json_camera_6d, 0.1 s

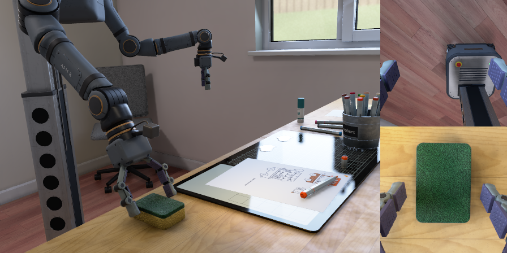R -75 155 744, 43 90 -11, -65 22 -73, 92. L 72 -176 1664, 5 97 25, 9 24 -97, 106. Camera 1109, -6 -97 -24
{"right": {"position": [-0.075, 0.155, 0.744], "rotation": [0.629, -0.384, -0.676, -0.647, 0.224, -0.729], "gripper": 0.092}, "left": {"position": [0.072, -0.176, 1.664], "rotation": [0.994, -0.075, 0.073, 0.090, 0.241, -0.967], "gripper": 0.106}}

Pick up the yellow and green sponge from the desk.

{"right": {"position": [-0.075, 0.155, 0.744], "rotation": [0.630, -0.383, -0.676, -0.646, 0.224, -0.729], "gripper": 0.053}, "left": {"position": [0.072, -0.176, 1.664], "rotation": [0.994, -0.076, 0.073, 0.089, 0.240, -0.967], "gripper": 0.106}}
